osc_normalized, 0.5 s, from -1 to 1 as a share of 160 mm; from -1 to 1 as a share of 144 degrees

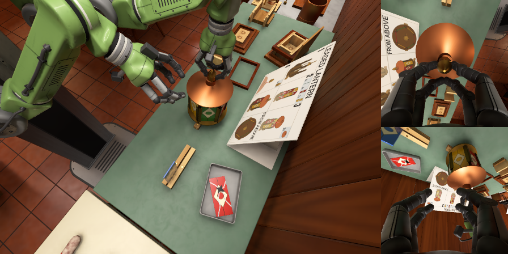R 513 200 313, 56 32 -77, -50 87 0, 47, tips 18 -32 147, 18 32 146, -18 31 147, -18 -31 147. L 560 352 250, 0 0 -100, -99 -12 0, 21, tips 19 18 146, 18 -19 146, -18 -6 145, -18 4 145. Base. Camera 692 -45 703, -21 37 -91, 88 47 -1

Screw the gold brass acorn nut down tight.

[0.000, 0.000, 0.000, 0.000, 0.000, 0.000, 0.25, 0.000, 0.000, 0.000, 0.000, 0.000, 0.000, 0.000, 0.000, 0.000, 0.000, 0.000, 0.000, 0.101, -0.057, -0.001, 0.001, 0.003, -0.444, 0.91, 0.000, 0.000, 0.000, 0.000, 0.000, 0.000, 0.000, 0.000, 0.000, 0.000, 0.000, 0.000, 0.000, 0.000, 0.000]
